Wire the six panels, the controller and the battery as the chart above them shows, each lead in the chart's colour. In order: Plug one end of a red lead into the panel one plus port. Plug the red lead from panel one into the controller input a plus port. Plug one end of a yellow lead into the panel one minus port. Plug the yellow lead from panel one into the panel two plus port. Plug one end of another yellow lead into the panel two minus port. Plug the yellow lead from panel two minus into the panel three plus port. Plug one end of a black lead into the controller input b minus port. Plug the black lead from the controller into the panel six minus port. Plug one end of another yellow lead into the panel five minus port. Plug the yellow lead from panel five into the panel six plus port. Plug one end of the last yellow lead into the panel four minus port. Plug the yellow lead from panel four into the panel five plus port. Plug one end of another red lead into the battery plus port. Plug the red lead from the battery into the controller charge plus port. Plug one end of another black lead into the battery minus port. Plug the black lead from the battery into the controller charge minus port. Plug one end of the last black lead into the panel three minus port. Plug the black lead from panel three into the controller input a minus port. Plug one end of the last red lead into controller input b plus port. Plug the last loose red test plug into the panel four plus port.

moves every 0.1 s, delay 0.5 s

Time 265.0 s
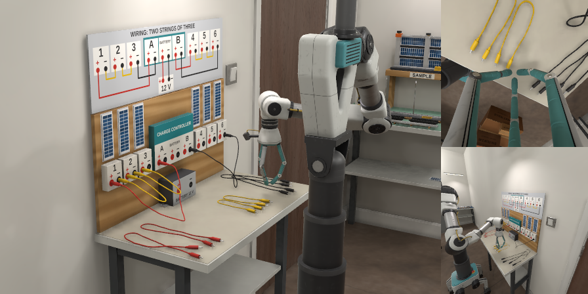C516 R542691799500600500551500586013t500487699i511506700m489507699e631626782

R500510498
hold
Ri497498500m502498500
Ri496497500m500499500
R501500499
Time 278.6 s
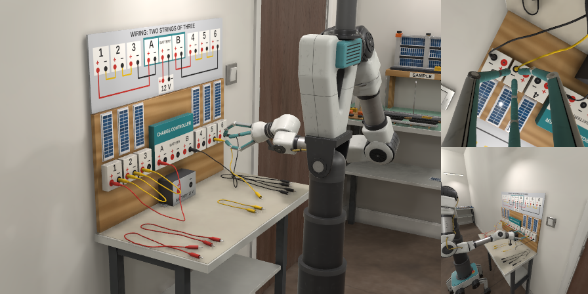C516 R507664854431534564432499427020t500483700i514508699m486508699e629644753

R509497484472536494500
R509499485472536497500
R510500486472536500500e419486498
R511501487473536504500e404480478
R512503487474535506500e392470464
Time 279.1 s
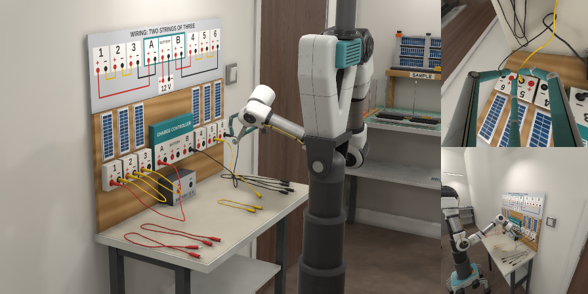C516 R515662846480572566404499473020t500483700i514508699m486508699e595649757

R513507484475535508500e396459466
R514509482476535510500t500502499e412453479
R515511481481536510500t500503499i499499500m501500500e438460488
R516513480487539509500t500507498i493496498m507496498e462473491
R517514479493541506500t500502500i498499500m502499500
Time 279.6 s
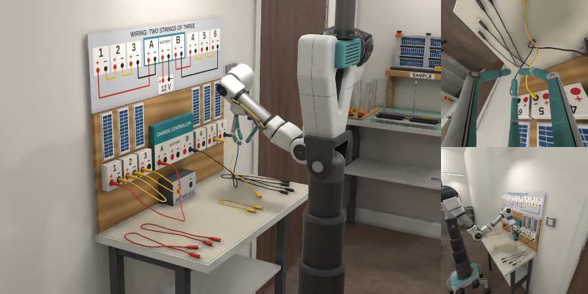C516 R520663840507592538402499521020t500483700i514508699m486508699e566645756

R516514478497543503500t500503499i495497498m505497498
R515514477499544500500t500509497i489493496m511494496
R514516477500545499500t500502499i497498499m503499499
R514517478500545499500t500505499i493496498m507496498
R513518479500545500500t500494503i506504503m494503503
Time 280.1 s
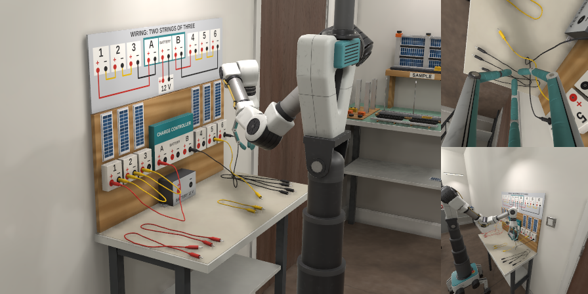C516 R526667831502600503427500568015t500487699i513507699m487507699e532629745

R513518480500544500500t500495502
R512518481500544499500e498500481
R511519482500545499500e508510483
R510519483500545499500e513513485
R508519486500542500500e514514487
